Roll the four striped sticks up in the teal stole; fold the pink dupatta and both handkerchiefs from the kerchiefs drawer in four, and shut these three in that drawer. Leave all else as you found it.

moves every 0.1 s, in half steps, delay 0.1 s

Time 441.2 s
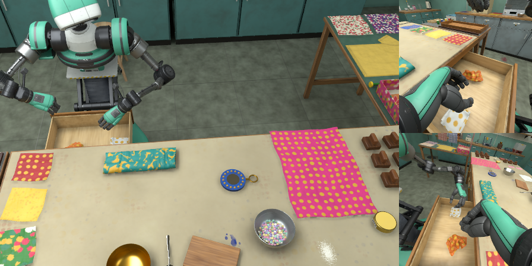C549 R337801556507591542599500485000t512542624i521548625m504551625r487551621l472553609e262799592 L385843574449579533556501583033t515477624i521429625m504430625r488429622l472427609e457830651

R500482498500488500500i500502500 L488486486513486518500
R500482498500488500500t502503499 L486488486511486520500
R499482496500490500500 L484488486509486521500
R500482498500488500500i501503500 L482488487509486521500
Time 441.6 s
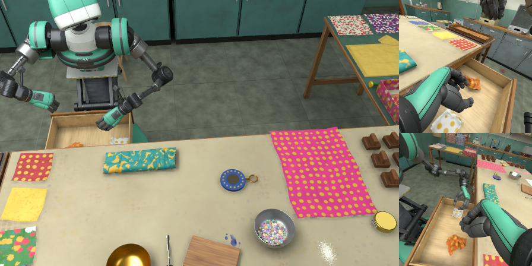C549 R337797555503591542600500494000t512541624i521548625m504551625r487551621l472553609e266796589 L382840571435568534547501588033t515477624i521429625m504430625r488429622l472427609e454833651

R500482498498488500500t502503499 L479488485509486519500
R500482498500488500500e511478490 L477492485509486519500
R499482496500488500500e509474493 L475492486509486521500
R499482496500488500500e509474493 L473492486509486521500
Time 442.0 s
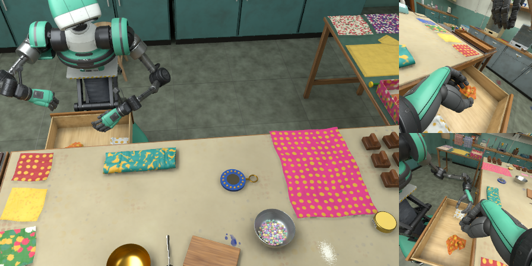C549 R336793554499591542600500503000t512542624i522548625m504551625r487551621l472553609e269793587 L377837567422555531537501593033t515477624i521429625m504430625r488429622l472427609e451836652

R500482498500490500500e509476493 L473494486507486521500
R500484498500490500500e509478493 L474496488507486521500
R500484498500490500500e509478493 L476496488505488519500
R500488498500492500500e505480495 L480498489504490514500
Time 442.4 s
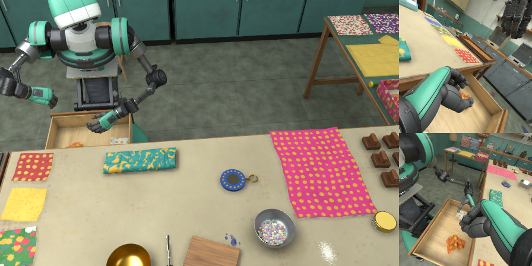C549 R336790554496591542599500511000t512542624i522548625m504551625r487551621l472553609e271787586 L371835564412540525528500596033t515477624i521429625m504430625r488429622l472427609e445840653

R500492498500494500500i501503501e504484497 L487498494504494510500
R500494500t501502499 L493498497501496506500
hold
Rt501502499
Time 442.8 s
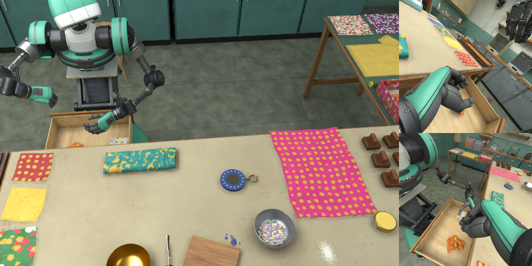C549 R336788553494591542599499515000t512542624i522549625m504551625r487551621l472553609e272784585 L368835563408533522523500597033t515477624i521429625m504430625r488429622l472427609e442842654

Rt501503499
Ri500502500
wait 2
R498508500498500500500t501501499i502504501m499500500r500502501l500502500 L500500502499504496500t500497500r500501500l500501500
R496516501496500501500t501493500i502512502m499508500r500508501l499507500e483500507 L501502504497508492500t501492499i500502500m500501500
R494528501494502499500t501484500i502519502m500514500r500516501l500515500e471498511 L503504506496512486500t500498500i500499500m499500500
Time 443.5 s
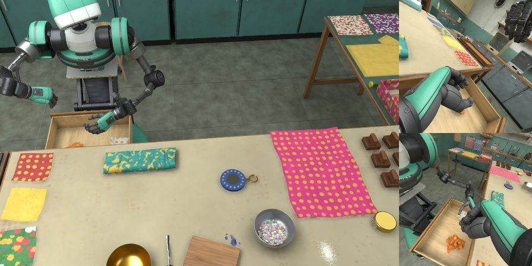C549 R336789553494591541599500514000t512541623i522548625m504551625r487552622l472554609e271784585 L368835563409535524525500597031t515476624i521429625m504430625r488430622l472427609e442841654

R492536499491502497500t501482501i501520502m500516500r500512500l500512500 L504506510495516483500t500502500i500501500m500501500
R490542500491502497500i500515499m500511500r500508499l500508500 L502506510493520479500
R490546502490502500500t501495500i498507498r500505499l500506500 L502510510491520479500
R492544501490502500500t501499500 L502510510489520480500
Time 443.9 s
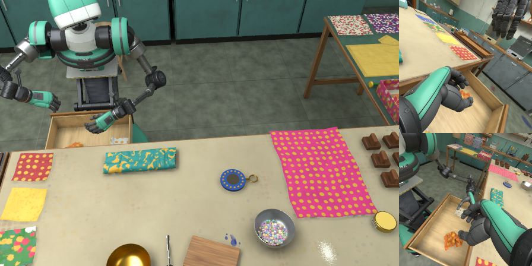C549 R334798553495593536599500513031t513523624i523570627m504568625r487567622l472568609e266786588 L369837565419548532537500593030t515476624i521430625m504431625r488430622l472428609e445839649

R492544501491502497500i499500499 L500510512489520480500
R492546501491500497500 L500510510489520480500
R492546501490500500500 L498512511489520480500
R494546501490502500500t501501500i499499500 L498512511489520480500
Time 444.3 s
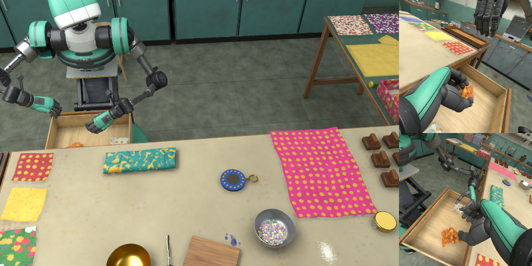C549 R332808553496596529599500513032t514523624i522570625m504569625r487570621l472572609e261791591 L369840568432563539551502586030t515476624i521430625m504431625r488430622l472428609e447836645

R494546501491502497500e477512518 L496512511489518482500
R494546501491502497500e478514518 L496512513487518482500
R496546501492502499500e484522517 L496512513485520480500
R498546500492502499500e488526516 L496514513487520480500
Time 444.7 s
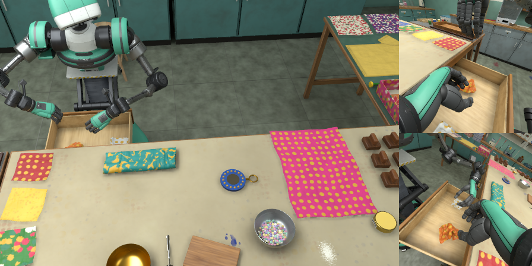C549 R331818553498597522599500511030t515524624i521569625m504569625r487570621l472572609e256795595 L369844570448575541563501578030t515476624i521430625m504431625r488430622l472428609e448834641

R498546500492502499500 L496514511487518482500
R496546503491500497500 L494514511485518482500
R496546503491500497500 L492516513483520482500
R498546502492502499500 L492516513481518483500
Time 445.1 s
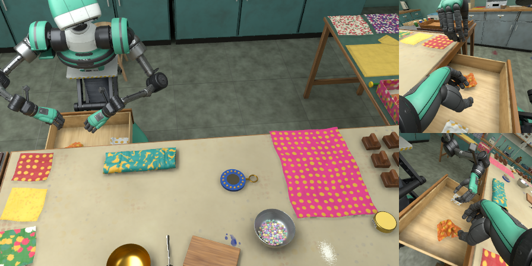C549 R331828553499599516599499510030t515524624i521569625m504569625r487570621l472572609e254800598 L369847573465586538573499568030t515476624i521430625m504431625r488430622l472428609e448832637

R498546500492502499500 L492518511481518485500
R498546500492502499500 L492518511482518487500
R498546502492502499500 L490518512482518487500
R498546502492502499500 L488518514480518487500
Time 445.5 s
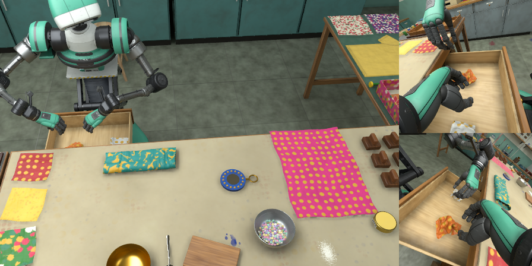C549 R330839553499599510600500509030t515524624i521569625m504569625r487570621l472572609e251803602 L368852575480594529582500558030t515476624i521430625m504431625r488430622l472428609e448832636

R498546502492500499500 L486518514478518487500
R498548500492500499500 L488520512478516487500
R498546500494502499500 L488520512478516489500
R498544500494502499500e492506511 L488520512478516491500
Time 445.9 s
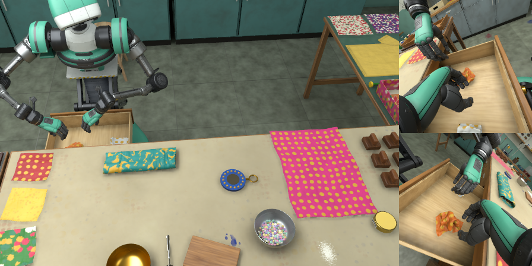C549 R330849553500600504600500508030t515524624i521569625m504569625r487570621l472572609e250806605 L365856577492599515589500547030t515476624i521430625m504431625r488430622l472428609e448832636

R500542502494500499500 L488518512480516491500
R500532502494500499500 L489514510485512492500
R500522502 L493510505489508496500
hold
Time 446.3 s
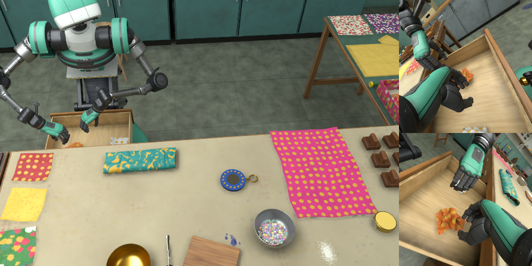C549 R330857553500600500600500508030t515524624i521569625m504569625r487570621l472572609e248808607 L363860579499600502593500537030t515476624i521430625m504431625r488430622l472428609e448832638

R500502500
hold
hold
R496494499498502500500 L494500499498502500500t500499500i500501500m500501500r500501500l500501500
R491488495 L487502496496504499500t500496499
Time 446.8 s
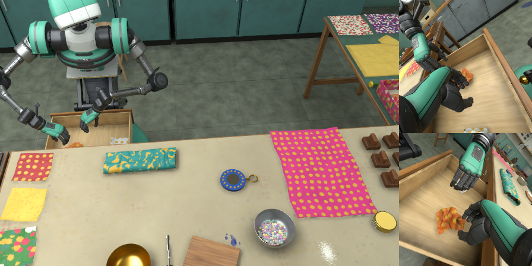C549 R330858553500600500600500508030t515524624i521569625m504569625r487570621l472572609e248808608 L363861579500600501593500536030t515476624i521431625m504431625r488430622l472428609e448832638

R485482492496500501500 L478504491496506499500t500499500
R480476491494500499500 L472508488496510499500t500497500i500501500
R478472489494500499500 L468510487493512497500t500494499i500503500m500501500
R476472490494500499500 L466510487493510497500t500501500i500500501m500500501
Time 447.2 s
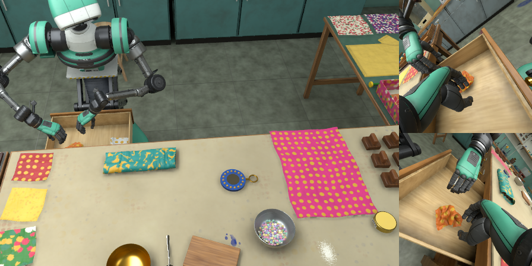C549 R326854551501600496600500507030t515524624i521569625m504569625r487570621l472572609e246807609 L358862577501600497595500530026t515473624i521432625m504432625r488431622l472429609e445833635

R476472490494500499500 L466512487494510499500i500499500
R478474491 L468514487494510499500i500499500
R483480493496500501500 L470516487494510499500
R489486494 L470516487494510499500m500500499
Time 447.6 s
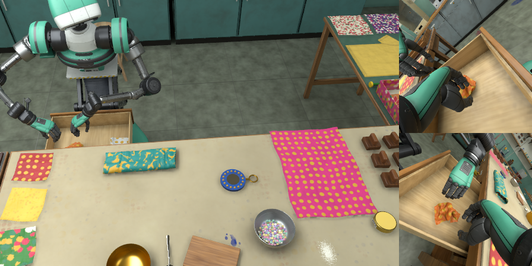C549 R321848549501600493600500507030t515524624i521569625m504569625r487570621l472572609e244804610 L351865574502600493597500523027t515474624i521432625m504431626r488431622l472429609e439834631

L470518487494510499500
L470518487492508499500
L470518489492508499500
L472520488494508499500
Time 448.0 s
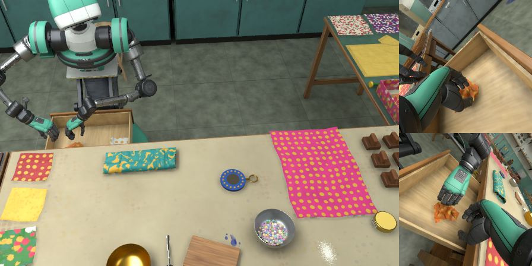C549 R320847548501600491600500507030t515524624i521569625m504569625r487570621l472572609e243803611 L344869570502599488599500516028t515474624i521432625m504432625r488431622l472429609e433835628

L474524488494506501500
L478528489494506501500
R500498500 L487532494
L493534497
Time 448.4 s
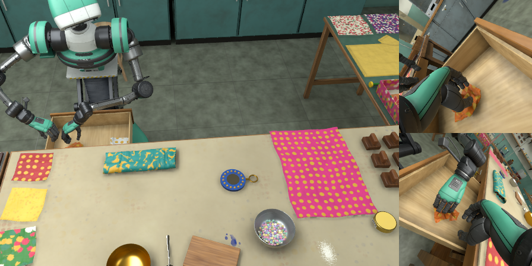C549 R320847548501600492600500507030t515524624i521569625m504569625r487570621l472572609e243803611 L339875568502599484599500511028t515474624i521432625m504432625r488431622l472429609e429836626

L498536498
L500532498
L500526500
L500518500
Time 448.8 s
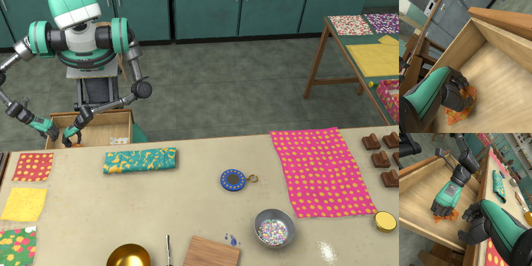C549 R320847548501600492600500507030t515524624i521569625m504569625r487570621l472572609e243803611 L338882567502599484599500511028t515474624i521432625m504432625r488431622l472429609e427837627

L500508502
hold
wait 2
Lt500496500i500505500m500504500r500506500l500505500
hold
